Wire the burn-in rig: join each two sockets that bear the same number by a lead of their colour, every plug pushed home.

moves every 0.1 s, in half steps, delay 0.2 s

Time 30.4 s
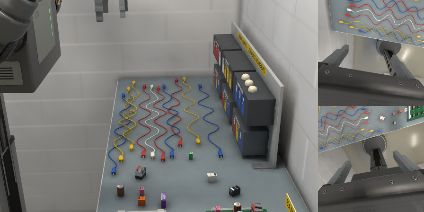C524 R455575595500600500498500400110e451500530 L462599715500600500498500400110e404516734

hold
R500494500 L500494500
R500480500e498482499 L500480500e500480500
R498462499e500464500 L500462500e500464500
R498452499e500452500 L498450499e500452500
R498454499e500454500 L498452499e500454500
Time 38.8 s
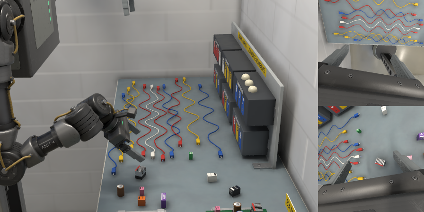C524 R481671563558574532513531406110e394656515 L470602713514598487482489402110e405525746

L552582458483514468500e503636533
L551580452483512468500e501640523
L550576445483510468500e499650515
L550568441483508468500e499648502
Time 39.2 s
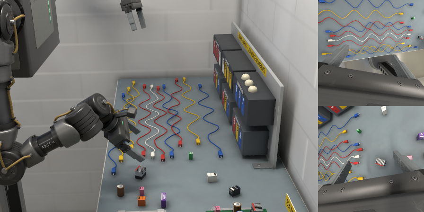C524 R481671563558574532513531406110e394656515 L480618706531591473469483407110e405551753

L548564437487504470500e499642493
L544558435488500471500e501634482
L538550439491498475500e500624475
L530542444491496479500e498610470
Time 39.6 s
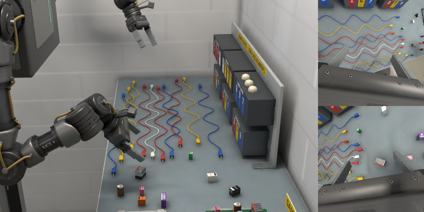C524 R481671563558574532513530406110e394656515 L490632694547579462460480410110e405580752

L527536446492496482500e499596468
L520528454494496485500e499580468
L516522463497496489500
L513516473498496492500
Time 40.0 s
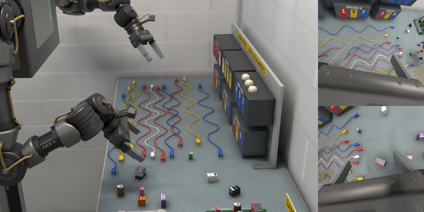C524 R481671563558574532513531406110e394656515 L496640683559569458460481411110e405600746

L508510481
hold
L501500498498500499500
hold
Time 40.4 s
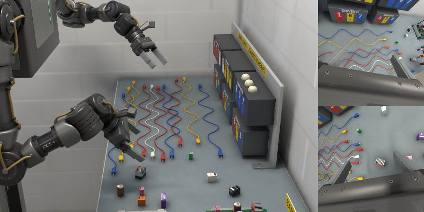C524 R481671563558574532513531406110e394656515 L499643678563566459461481410110e405606743

hold
hold
L499500497
L505498491500500496500
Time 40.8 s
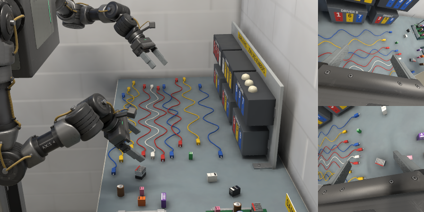C524 R481671563558574532513531406110e394656515 L499643678563565458461481410110e405607743

L512496482499502488500
L520494472499500481500
L525490466497498476500
L532486463497496471500
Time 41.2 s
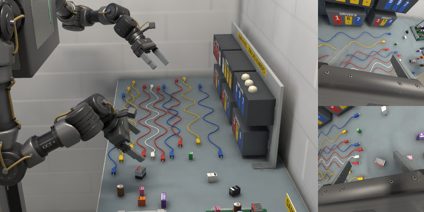C524 R481671563558574532513531406110e394656515 L501643675567561458459483410110e404611740

L535484464499492468500
L533486468502486467500e474584431
L529488479504478468500e468584421
L523494492507472474500e462586407
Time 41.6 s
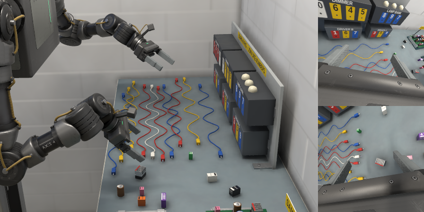C524 R481671563558574532513531406110e394656515 L508640668581545461461491408110e401626729

L513504505508466481500e456586392
L500518513509464491500
L484534521508462502500
L472548523507462513500
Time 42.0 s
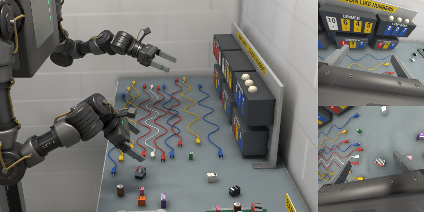C524 R481671563558574532513531406110e394656515 L511641668592535482481501402110e393643709

L457564520506466522500e452550367
L446574512504472530500e455536373
L437576502501478532500e457524377
L434574492495482534500e462516382
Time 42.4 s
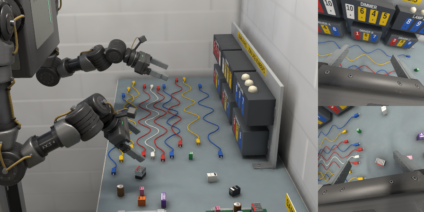C524 R481671562558574532513531406110e394656515 L503653671588547505503504400110e383653684

L433568484495488531500e467508393
L439558478494492528500e474502409
L448548479494496524500e482500424
L460536481494498519500e488498443
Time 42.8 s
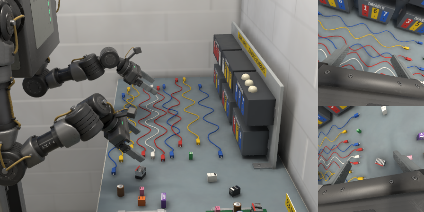C524 R481671562558574532513531406110e394656515 L490666669575565510511502401110e375655664

L476522489496498512500e495498463
L489510494e499498481
L496504498499500502500e499500493
Le501500498
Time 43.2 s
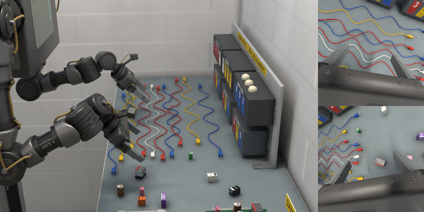C524 R481671562558574532513531406110e393655515 L484671666569572509512500401110e374654656

L501500503
hold
L505502491500504500500
R498498499 L520506463501514503500
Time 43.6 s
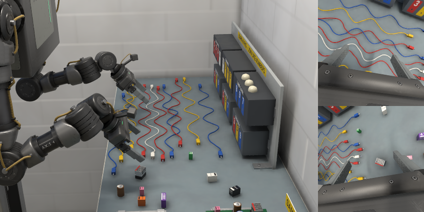C524 R481671563558574532513531406110e394656515 L484671666569572509512500401110e374654657

R496498498500498500500 L538510434500524504500
R496500498500496500500e506496476 L551512409499530506500
R499500497500496500500e506494472 L557516399501534507460
R499498497500496500500e507498479 L557514394501538507460
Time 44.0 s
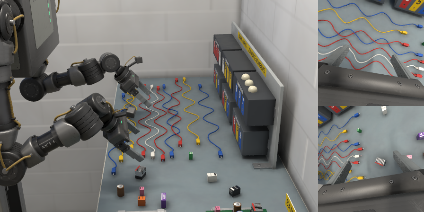C524 R481670562558574533515530406110e394655513 L490673655567574499498500400110e380655658

R496498498e504498484 L555514394501536507460
R495500497501496498500e502496480 L554514393499530506460e572502473
Re503494474 L554516395500520504460e579502513
R497500501e505494473 L553520397500506504460e593498539
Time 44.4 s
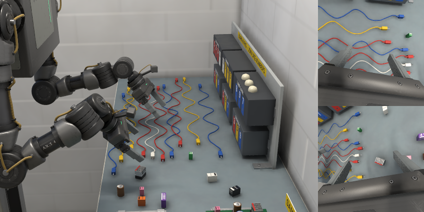C524 R480670562558574534517531406110e395654509 L502677633561577484475500403079e394656651

Re507492474 L550522400500494504467e602490535
R500498500500498500500 L546524402501488503500e603484508
L545522399501486503500
R499500497 L544522401501486503500
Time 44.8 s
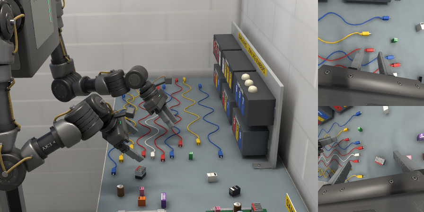C524 R480670562557574535518531406110e396653504 L512681613559579485476500403031e414655656

L544520406501486503500
R498500499 L537518420501488503500e557468433
R498498499501498498500 L527512442499492502500e543474458
L514506469499496502500e526486482
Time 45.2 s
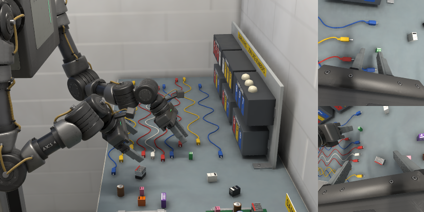C524 R480670562557574536519531407110e396653504 L521686594559580492485501401031e429649644

R499500502500500500500
hold
R499500502
L500500500
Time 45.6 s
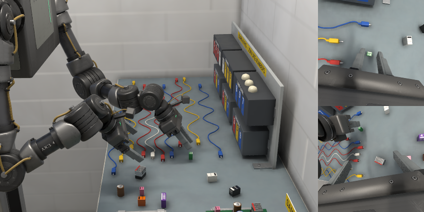C524 R480670562557574536519531407110e396653504 L523686590559581493487500401031e432647641

L501510498
L501526498498498499500e502500505
L500538500e501500507
L502542501e497502501
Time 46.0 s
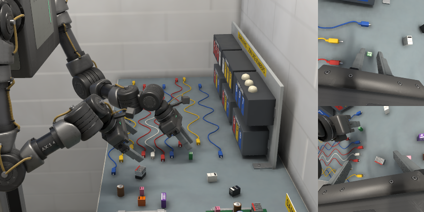C524 R479670562557574536519531407110e396653504 L523689590559581493488500401031e432647641

L500538500500500500500e496502495
L498530499e500502500
L498518499e503500506
L500510500e505500507
